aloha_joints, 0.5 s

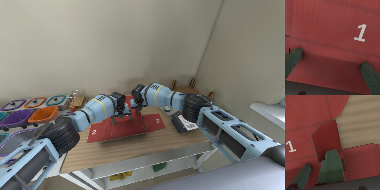R joints 85 10 -90 55 73 -74 46, 598 -84 913, 16 1 -99, 2 -100 0, 0. L joints 80 0 -85 41 74 -79 43, 566 44 875, 0 0 -100, 2 -100 0, 109. Torso joints 511. Base. Camera 103 -16 1449, 78 -15 -61, -19 -98 0
[1.405, 0.002, -1.492, 0.722, 1.295, -1.380, 0.749, 0.99, 1.488, 0.176, -1.562, 0.956, 1.278, -1.289, 0.803, 0.00, 0.511, 0.000, 0.000, 0.000]

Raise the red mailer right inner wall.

[1.384, -0.023, -1.501, 0.662, 1.290, -1.353, 0.713, 1.00, 1.480, 0.529, -1.563, 1.428, 1.230, -1.315, 0.924, 0.00, 0.510, 0.000, 0.000, 0.000]
